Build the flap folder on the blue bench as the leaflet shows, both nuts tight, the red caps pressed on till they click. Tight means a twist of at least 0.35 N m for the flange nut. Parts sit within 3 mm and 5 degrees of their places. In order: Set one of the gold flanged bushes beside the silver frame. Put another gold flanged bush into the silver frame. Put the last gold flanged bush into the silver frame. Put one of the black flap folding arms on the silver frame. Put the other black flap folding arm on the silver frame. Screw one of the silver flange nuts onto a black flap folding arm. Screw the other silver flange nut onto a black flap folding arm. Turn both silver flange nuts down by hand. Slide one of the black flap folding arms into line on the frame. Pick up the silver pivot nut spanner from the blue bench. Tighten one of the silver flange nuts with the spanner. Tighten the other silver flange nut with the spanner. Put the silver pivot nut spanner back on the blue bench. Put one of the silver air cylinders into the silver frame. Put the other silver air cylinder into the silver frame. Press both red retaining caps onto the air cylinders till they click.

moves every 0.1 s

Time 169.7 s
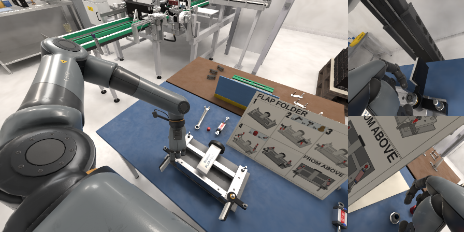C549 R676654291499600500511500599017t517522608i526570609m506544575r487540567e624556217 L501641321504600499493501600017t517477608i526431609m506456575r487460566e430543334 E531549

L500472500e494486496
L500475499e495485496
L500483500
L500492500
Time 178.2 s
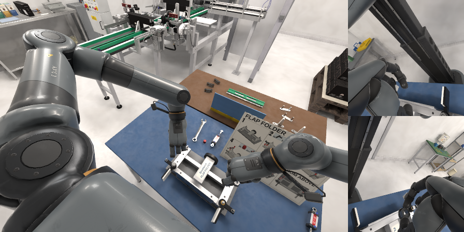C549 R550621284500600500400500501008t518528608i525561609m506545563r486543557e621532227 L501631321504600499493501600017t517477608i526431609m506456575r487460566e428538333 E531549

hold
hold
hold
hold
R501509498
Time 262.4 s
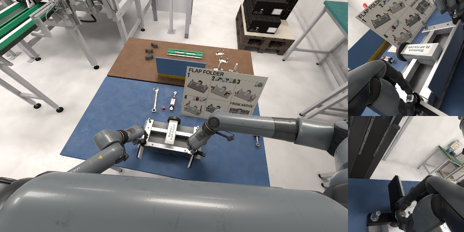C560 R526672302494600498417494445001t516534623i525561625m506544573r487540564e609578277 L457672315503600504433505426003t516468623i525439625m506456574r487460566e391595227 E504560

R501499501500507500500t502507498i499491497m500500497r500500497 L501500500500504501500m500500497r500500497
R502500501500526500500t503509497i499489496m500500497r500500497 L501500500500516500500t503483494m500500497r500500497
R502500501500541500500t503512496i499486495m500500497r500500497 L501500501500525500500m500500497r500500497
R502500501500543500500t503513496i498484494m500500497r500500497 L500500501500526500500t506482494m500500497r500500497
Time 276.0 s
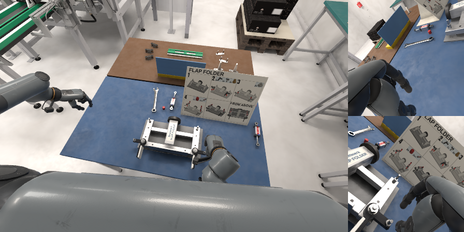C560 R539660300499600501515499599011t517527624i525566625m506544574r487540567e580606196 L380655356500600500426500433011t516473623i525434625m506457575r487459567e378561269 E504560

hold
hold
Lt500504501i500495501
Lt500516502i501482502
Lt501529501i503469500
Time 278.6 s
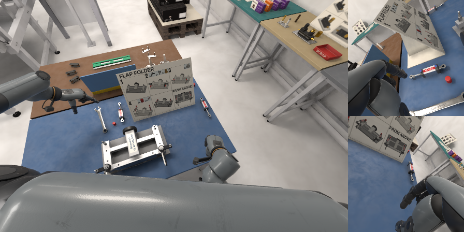C560 R539661299499600501515499599011t517527624i525566625m506544574r487540567e580605196 L380655357500600500425500433071t517513622i529395624m506457575r487459567e377561269 E504560

R498499499 L498500497
hold
hold
R501500501
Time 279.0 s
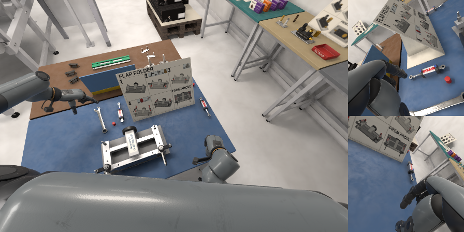C560 R539660300499600501515499599011t517527624i525566625m506544574r487540567e580605196 L380655356500600500425500433071t517513622i529395624m506457575r487459567e378561269 E504560

hold
hold
hold
hold
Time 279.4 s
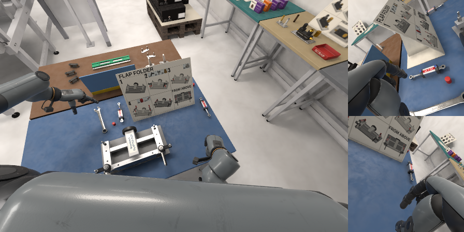C560 R539660300499600501515499599011t517527624i525566625m506544574r487540567e580606196 L380655356500600500425500433071t517513622i529395624m506457575r487459567e378561269 E504560

R500499500 L500499500
Re500505500 Le499501498
Re501511500 Le497503497
Re501515500 Le497504496
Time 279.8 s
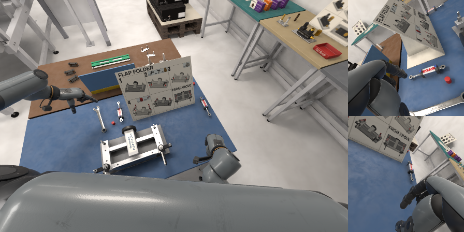C560 R539658300499600501515499599011t517527624i525566625m506544574r487540567e580605196 L380652356500600500425500433071t517513622i529395624m506457575r487459567e377560269 E504560

Re501515500 Le497504496
Re500514500 Le498505497
R499500500e500511500 L500501500e498504498
Re500506500 Le499502499
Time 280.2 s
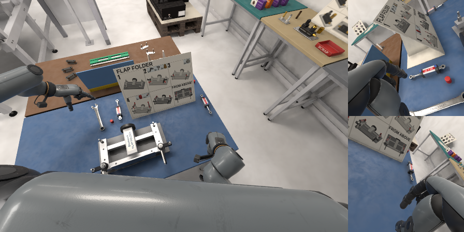C560 R539652300499600501515499599011t517527624i525566625m506544574r487540567e580605196 L380646356500600500425500433071t517513622i529395624m506457575r487459567e376555267 E504560

L500500500
hold
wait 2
E503500
E522498
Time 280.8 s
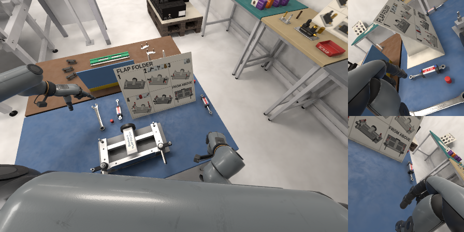C560 R539652300499600501515499599011t517527624i525566625m506544574r487540567e580605196 L380646357500600500425500434071t517513622i529395624m506457575r487459567e376555268 E504560

E552497
E583495
E601494
E599494
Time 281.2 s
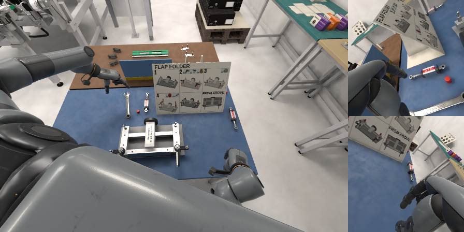C559 R559652282500600502548499588011t517527624i525566625m506544574r487540567e563606170 L429646390500600500407500463071t517513622i529395624m506457575r487459567e395556307 E524559

E576495
hold
hold
hold
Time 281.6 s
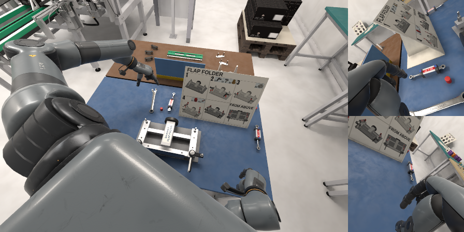C558 R568652269500600502565499576011t517527624i525566625m506544574r487540567e549606159 L462647401500600500402500483071t517513622i529395624m506457575r487459567e412556327 E536558

hold
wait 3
L501504500t500495501i499510501
L501508500t500490502i499515502
L501510500t500489501i499514497
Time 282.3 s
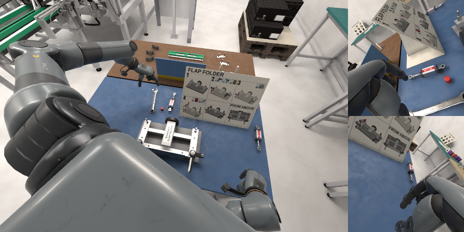C558 R568652268500600502565499576011t517527624i525566625m506544574r487540567e548606159 L463648401500600500401500483064t517510623i528402625m506457575r487459567e413557327 E536558

L501511501t500489499i499512491
L502511500t500489494i499511486
L502510500t500487486i499511488
L502510500500501500500t500488486i499511493
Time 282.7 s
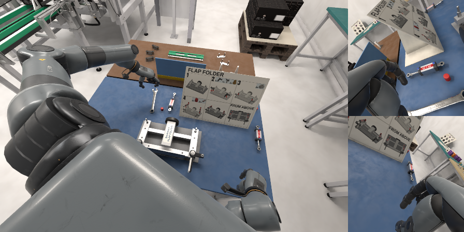C558 R568652268500600501565499576011t517527624i525566625m506544574r487540567e548606159 L464652401500600500401500483039t517494620i527420613m506457575r487459567e415561328 E536558

L501510500t500490491i499510498
L501510500t500490496i499505499
L502511500t500496499i500503499
L501511501t501488497i499513495m500500498r500500498
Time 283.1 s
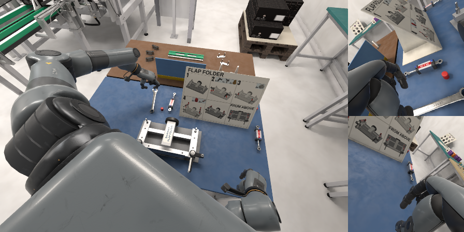C558 R568652268500600502565499576011t517527624i525566625m506544574r487540567e548606159 L464658401500600500401500484019t517479608i526431608m506457575r487459567e417564328 E536558

L502511500t500498500i500501501m500499500r500501500
L501510500t500499500m500500501
L502510500r500500501
L501510501i500498500
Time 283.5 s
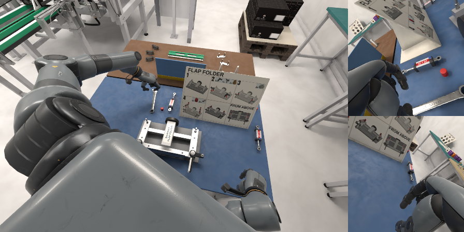C558 R568652268500600502565499576011t517527624i525566625m506544574r487540567e548606159 L465662401500600500401500484015t517476607i526433609m506456575r487460567e419568329 E536558

L502510500
L501510500501501500500
L502511500
L501511501
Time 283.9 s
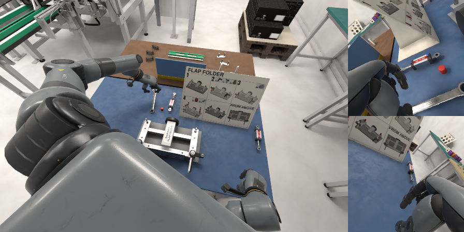C558 R568652268500600502565499576011t517527624i525566625m506544574r487540567e548606159 L466666401500600500401500485015t517476607i526432609m506457575r487460567e421572329 E536558

L502510501
L502510500
L502510500
L501510500
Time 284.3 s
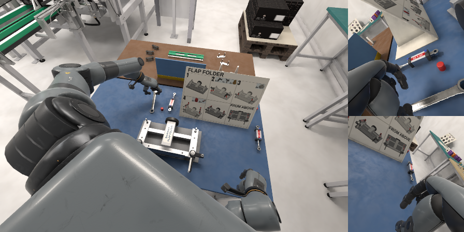C558 R568652268500600502565499576011t517527624i525566625m506544574r487540567e548606159 L466672401500600500401500485015t517476607i526432609m506457575r487460567e424575329 E536558

L501510500
L501510500
L502508500
L501505500
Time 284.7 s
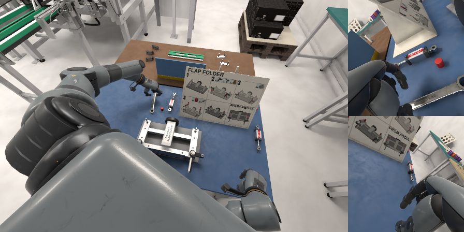C558 R568652268500600502565499576011t517527624i525566625m506544574r487540567e548606159 L467676402500600500401500485015t517476607i526432609m506457575r487460567e427578330 E536558

L500502500500501500500
hold
hold
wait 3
L500499501
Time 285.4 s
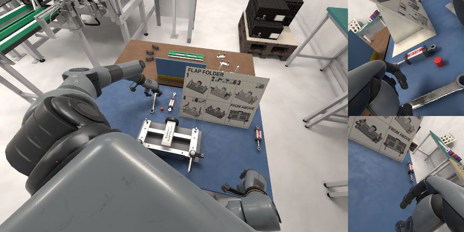C558 R568652268500600501565499576011t517527624i525566625m506544574r487540567e548606159 L467676402500600500401500486015t517476607i526432609m506457575r487460567e428579330 E536558

hold
hold
hold
L500506500
L500512500
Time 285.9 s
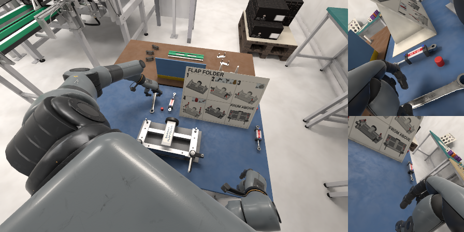C558 R568652268500600502565499576011t517527624i525566625m506544574r487540567e548606159 L467677402500600500401500486015t517476607i526432609m506457575r487460567e429580330 E536558

L501517499
L501518499
L500516499
L500511500500500501500
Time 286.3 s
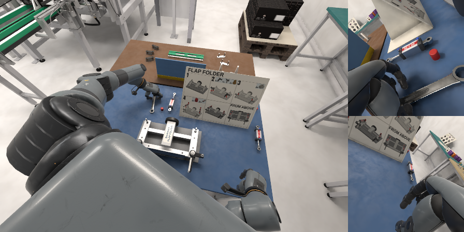C558 R568652268500600501565499576011t517527624i525566625m506544574r487540567e548606159 L467684401500600500401500486015t517476607i526432609m506457575r487460567e437585330 E536558

L500505500
L500502500
hold
Lt500499501i500499501
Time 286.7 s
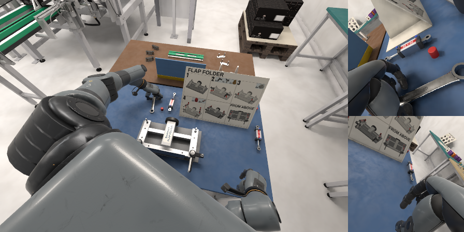C558 R568652269500600502565499576011t517527624i525566625m506544574r487540567e548606159 L467685402500600500401500486015t517476607i526432608m506457575r487460567e439585331 E536558

Lt500498501i500502501
Lt500495501i500504501
Li500505500
Li500505500
Lt500503500i500505500
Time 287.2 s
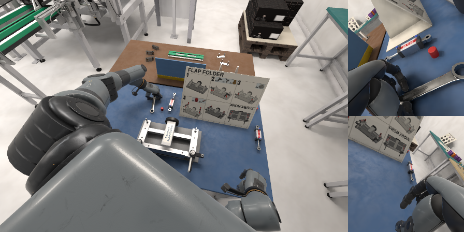C558 R568652269500600502565499576011t517527624i525566625m506544574r487540567e548606159 L467685402500600500401500486008t518472608i525437609m506457575r487460567e439585331 E536558

Li500505500
Li500505500
Li500504500
R500500500 Lt500501500i500499500
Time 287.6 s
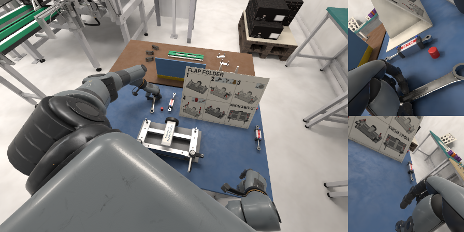C558 R568652269500600502565499576011t517527624i525566625m506544574r487540567e548606159 L467685402500600500401500486008t518474607i525443608m506457575r487460567e439585331 E536558

Lt500497499i500501499m500500498r500500499
Lm500500497r500500497
Lm500500497
Lt500498500i500503499m500500497r500500497
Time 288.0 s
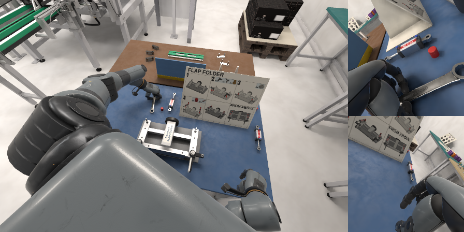C558 R568652268500600502565499576011t517527624i525566625m506544574r487540567e548606159 L467685402500600500401500486006t518472607i525442608m506457572r487460564e439585331 E536558

Lm500500497r500500497
Lm500500497r500500497
Lm500500497r500500497
L500500500
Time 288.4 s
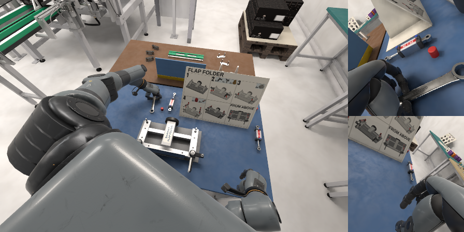C558 R568652268500600502565499576011t517527624i525566625m506544574r487540567e548606159 L467685402500600500401500486005t518471607i525442608m506456568r487460561e439585331 E536558

L500499499m500499498r500499498
L500497499
L500495500e493494501
L500493500t500498500i500504499r500499500e492493502
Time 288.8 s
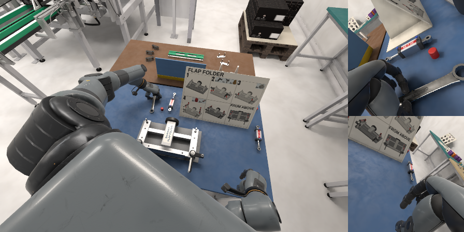C558 R568652268500600501565499576011t517527624i525566625m506544574r487540567e548606159 L467684401499600500401499486006t517471607i525443608m506455567r487459559e436584331 E536558

L500491500e490493500
L499491500t500497499e490493499
L500491500t501496498i500504499
L501494500
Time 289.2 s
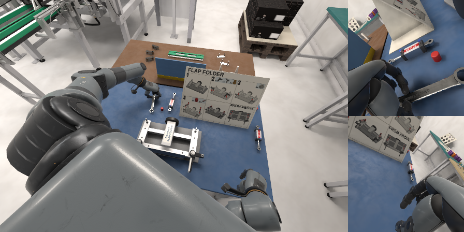C558 R568652268500600501565499576011t517527624i525566625m506544574r487540567e548606159 L467681401499600500401499486005t517471608i525444609m506455566r487458559e432581330 E536558

L500497500
hold
hold
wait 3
L501499499
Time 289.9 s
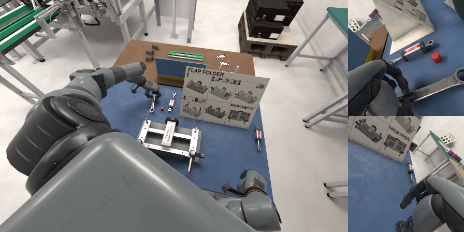C558 R568652268500600501565499576011t517527624i525566625m506544574r487540567e548606159 L467680402500600500401500486005t517471608i525444609m506455566r487458559e432581331 E536558

hold
L500500499
hold
hold
L500491500
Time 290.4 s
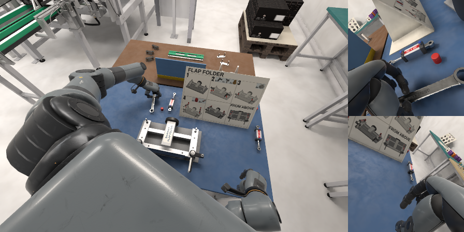C558 R568652268500600501565499576011t517527624i525566625m506544574r487540567e548606159 L467680401500600500401500486005t517471608i525444609m506455566r487458559e432581330 E536558

L500481500
L500470499500502500500
L501464495500504500500
L504459490500509499500
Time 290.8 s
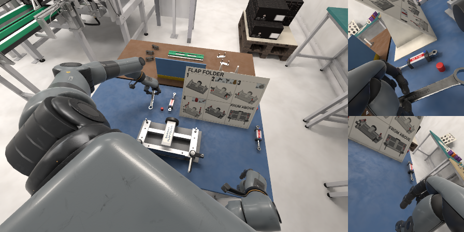C558 R568652268500600501565499576011t517527624i525566625m506544574r487540567e548606159 L467669401499600500401499488005t517471608i525444609m506455566r487458559e423573330 E536558

L507460484500514499500e482471498
L509468482500517500500
L509479481500519500500
L509488480500519499500
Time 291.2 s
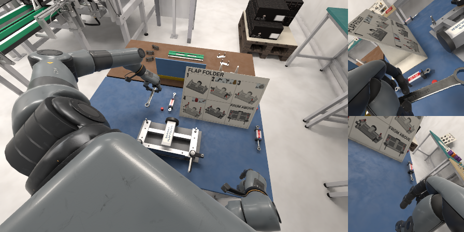C558 R568652268500600501565499576011t517527624i525566625m506544574r487540567e548606159 L471656393500600501401499512005t517471608i525444609m506455566r487458559e417563329 E536558

L509493480500519499500
L509496480500519500500
L509498481500519500500
L509499480500519500500
